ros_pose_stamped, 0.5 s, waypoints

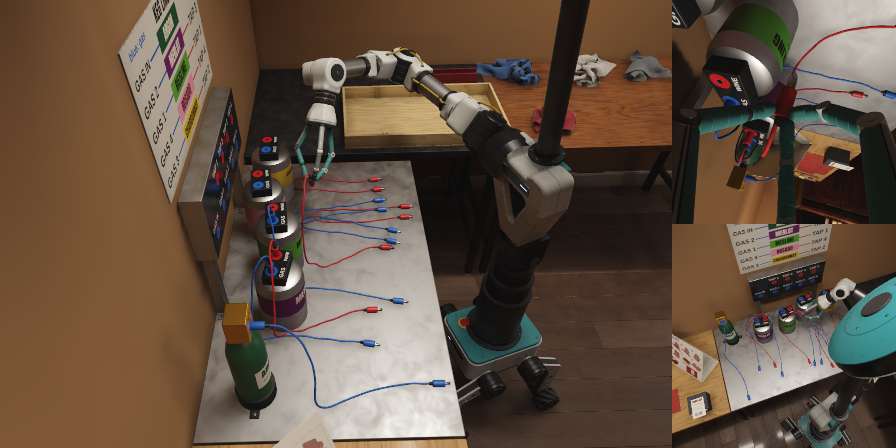R 569 -273 281, 37 52 -77, -76 64 7, 10, tips 0 -16 199, 8 8 198, -5 6 197. Base. Camera 848 791 1181, -22 -68 -70, -94 33 -2
pose: {position: {x: 0.5694, y: -0.2734, z: 0.2807}, orientation: {x: -0.386, y: 0.857, z: 0.172, w: 0.295}}
gripper: {position: 0.0104}
thumb: {thumb_x: 0.0000, thumb_y: -0.0159, thumb_z: 0.1989}
index: {index_x: 0.0077, index_y: 0.0078, index_z: 0.1977}
middle: {middle_x: -0.0048, middle_y: 0.0064, middle_z: 0.1970}
base: {forward: 0.0000, left: 0.0000, turn_left: 0.000}

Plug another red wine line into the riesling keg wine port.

pose: {position: {x: 0.6839, y: -0.2628, z: 0.2871}, orientation: {x: -0.349, y: 0.801, z: 0.234, w: 0.426}}
gripper: {position: 0.0000}
thumb: {thumb_x: 0.0000, thumb_y: 0.0031, thumb_z: 0.1919}
index: {index_x: -0.0093, index_y: -0.0061, index_z: 0.1893}
middle: {middle_x: 0.0103, middle_y: -0.0066, middle_z: 0.1890}
base: {forward: 0.0000, left: -0.0005, turn_left: 0.000}
